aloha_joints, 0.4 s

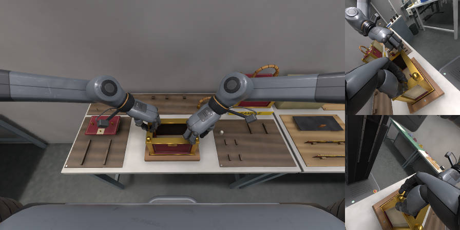R joints 81 77 -102 119 -50 48 94, 353 -94 931, 0 0 -100, -45 90 0, 23, tips 17 28 124, 25 68 125, 6 67 124, -13 42 57. L joints 90 79 -114 120 -49 29 112, 393 87 927, 1 0 -100, 0 100 0, 0, tips 17 -37 123, 24 -52 124, 6 -53 124, -14 -43 56. Torso joints 661. Base. Head 0 55. Camera 121 -1 1405, 57 0 -82, 0 -100 0
[1.573, 1.372, -1.992, 2.092, -0.857, 0.514, 1.960, 0.00, 0.017, -0.037, 0.123, 0.024, -0.052, 0.124, 0.006, -0.053, 0.124, -0.014, -0.043, 0.056, 1.413, 1.351, -1.782, 2.073, -0.878, 0.841, 1.638, 0.24, 0.017, 0.028, 0.124, 0.025, 0.068, 0.125, 0.006, 0.067, 0.124, -0.013, 0.042, 0.057, 0.661, 0.000, 0.000, 0.000, -0.001, 0.960]

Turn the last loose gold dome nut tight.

[1.566, 1.368, -1.994, 2.085, -0.855, 0.510, 1.957, 0.00, 0.025, -0.074, 0.103, 0.022, -0.031, 0.112, 0.006, -0.035, 0.114, -0.013, -0.043, 0.056, 1.486, 1.062, -1.739, 1.848, -0.893, 1.337, 1.107, 0.25, 0.017, 0.027, 0.124, 0.025, 0.068, 0.125, 0.006, 0.068, 0.124, -0.013, 0.040, 0.065, 0.660, 0.000, 0.000, 0.000, 0.001, 0.960]
